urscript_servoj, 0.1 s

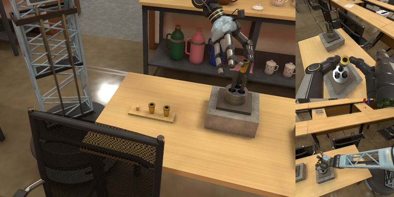R joints -60 66 -40 86 28 -6 111, 904 442 295, 81 5 -59, 7 -100 2, 23, tips 0 -24 175, 30 103 174, 0 22 178, -30 100 175. Torso joints 730. Camera 1477 -339 822, -67 42 -61, 54 84 -1
servoj([-1.0451, 1.1461, -0.7005, 1.4991, 0.4884, -0.1049, 1.9318])
rq_move(217)
set_thumb([0.000, -0.024, 0.175])
set_index([0.030, 0.103, 0.174])
set_middle([0.000, 0.022, 0.178])
set_ring([-0.030, 0.100, 0.175])
set_torso([0.730])

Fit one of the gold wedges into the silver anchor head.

servoj([-1.0513, 1.1728, -0.7180, 1.4616, 0.5073, -0.0879, 1.9360])
rq_move(241)
set_thumb([0.000, -0.010, 0.171])
set_index([0.030, 0.108, 0.170])
set_middle([0.000, 0.001, 0.170])
